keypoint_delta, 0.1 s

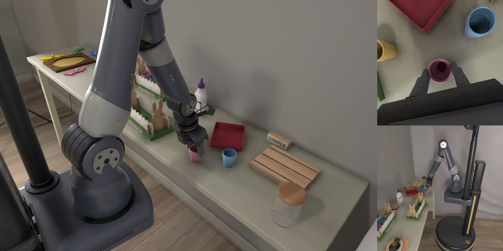R 38 606 743, 22 95 21, 70 0 -72, 47. Base. Camera 1501, 1 56 83, 100 -2 0

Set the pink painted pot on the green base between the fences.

R500495500503500496496500503
